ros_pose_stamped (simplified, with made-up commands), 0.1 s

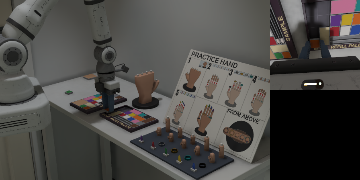R 424 71 36, 0 0 -100, 30 -95 0, 27. Base. Camera -34 -1532 737, 31 88 -35, 94 -35 -4
pose: {position: {x: 0.4236, y: 0.0710, z: 0.0364}, orientation: {x: -0.988, y: -0.153, z: -0.002, w: 0.000}}
gripper: {position: 0.0270}
base: {forward: 0.0000, left: 0.0000, turn_left: 0.000}

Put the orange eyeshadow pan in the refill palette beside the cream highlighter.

pose: {position: {x: 0.4237, y: 0.0711, z: 0.0336}, orientation: {x: -0.988, y: -0.153, z: -0.002, w: 0.000}}
gripper: {position: 0.0250}
base: {forward: 0.0002, left: 0.0000, turn_left: 0.000}
